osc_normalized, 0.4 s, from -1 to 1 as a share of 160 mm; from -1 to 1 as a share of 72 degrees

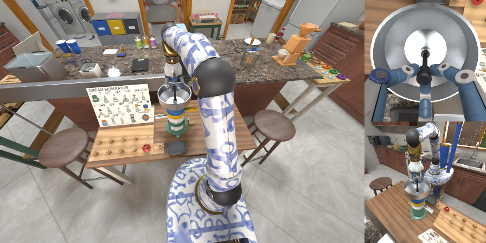R 555 125 369, -1 0 -100, 46 89 -1, 16, tips 0 -18 146, 13 8 146, -13 8 146. Base. Head -6 54. Camera 13 143 801, 58 -7 -81, -11 -99 0

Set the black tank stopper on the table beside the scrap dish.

[0.002, 0.007, 0.189, 0.000, 0.000, 0.000, 0.98, 0.000, 0.000, 0.000, 0.000, 0.000, 0.000, 0.000, 0.000, 0.000, 0.000, 0.000, 0.000, 0.000, 0.000]
